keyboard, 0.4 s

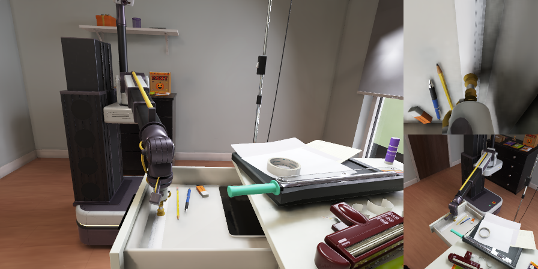R -103 399 552, 0 100 0, -96 0 -29, 0. Camera 401, 1 27 96, 100 -4 0

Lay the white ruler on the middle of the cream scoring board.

> r69
